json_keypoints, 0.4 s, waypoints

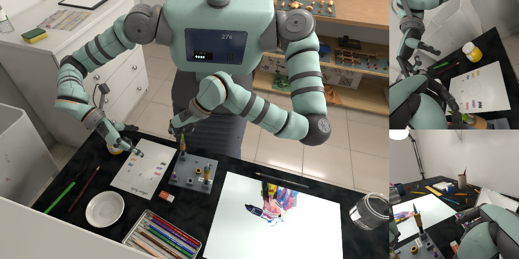R 415 -193 922, -30 71 -64, 92 39 0, 61, tips 13 -11 103, 13 89 104, 5 36 62. L 351 -79 886, 0 0 -100, -37 93 0, 0, tips 14 -30 89, 16 -44 91, 5 -38 53. Base. Camera 815 15 1457, -65 -8 -75, -12 99 0
{"right": {"points": [450.7, -278.1, 998.8, 377.3, -209.2, 922.1, 451.9, -177.6, 921.8], "thumb": [12.6, -10.9, 102.9], "index": [13.2, 89.1, 103.8], "middle": [5.4, 36.4, 62.2]}, "left": {"points": [351.5, -78.6, 1005.7, 347.8, -69.6, 885.7, 355.2, -88.1, 885.7], "thumb": [14.4, -29.8, 89.2], "index": [16.3, -44.5, 90.8], "middle": [5.1, -37.7, 53.0]}, "base": [0.0, 0.0, 0.000]}

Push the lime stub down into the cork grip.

{"right": {"points": [451.0, -278.2, 999.4, 377.5, -209.3, 922.6, 452.3, -177.7, 922.4], "thumb": [12.6, -11.1, 102.8], "index": [13.3, 89.0, 103.9], "middle": [5.4, 36.5, 61.5]}, "left": {"points": [351.9, -78.9, 1003.3, 347.6, -69.0, 883.3, 355.6, -89.2, 883.3], "thumb": [14.1, -26.9, 88.9], "index": [15.8, -46.5, 90.0], "middle": [5.2, -36.5, 54.1]}}
